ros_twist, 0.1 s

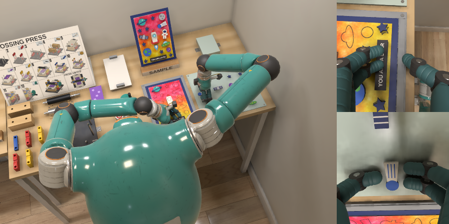R 403 -371 -1, 1 0 -100, -100 -1 -1, 26, tips 0 -22 129, 12 21 130, -12 21 130. L 280 -215 35, 1 -59 -81, -100 0 -1, 26, tips 0 22 145, 12 -21 146, -12 -21 145. Base. Camera -483 -23 1381, 52 -10 -85, -26 -96 -4

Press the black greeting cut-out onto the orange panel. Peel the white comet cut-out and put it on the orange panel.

right_twist: {linear: {x: 0.000, y: 0.000, z: 0.000}, angular: {x: 0.00, y: 0.00, z: 0.00}}
right_gripper: {position: 0.027}
right_thumb: {thumb_x: 0.000, thumb_y: 0.000, thumb_z: 0.000}
right_index: {index_x: 0.000, index_y: 0.013, index_z: 0.006}
right_middle: {middle_x: 0.000, middle_y: 0.000, middle_z: 0.000}
left_twist: {linear: {x: 0.000, y: 0.000, z: 0.000}, angular: {x: 0.00, y: 0.00, z: 0.00}}
left_gripper: {position: 0.027}
left_thumb: {thumb_x: 0.000, thumb_y: 0.000, thumb_z: 0.000}
left_index: {index_x: 0.000, index_y: 0.000, index_z: 0.000}
left_middle: {middle_x: 0.000, middle_y: 0.000, middle_z: 0.000}
cmd_vel: {linear: {x: 0.000, y: 0.000}, angular: {z: 0.00}}
